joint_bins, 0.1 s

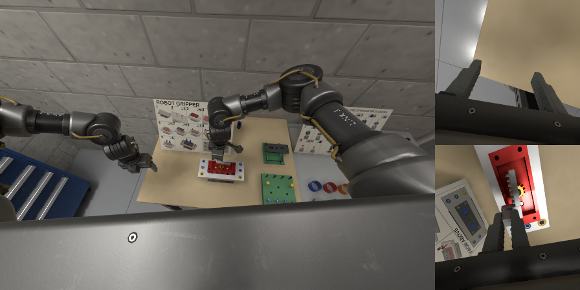R joints 80 3 -110 96 -70 -13 106, 430 -32 154, 0 0 -100, -97 23 0, 11. L joints 86 44 -126 120 -57 -20 -20, 384 308 151, 0 0 -100, 0 -100 0, 76. Torso joints 913. Base. Camera 117 -4 793, 51 -3 -86, -6 -100 0

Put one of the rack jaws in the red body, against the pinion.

131 123 122 129 133 130 129 0 128 128 128 128 128 128 128 176 128 128 128 128
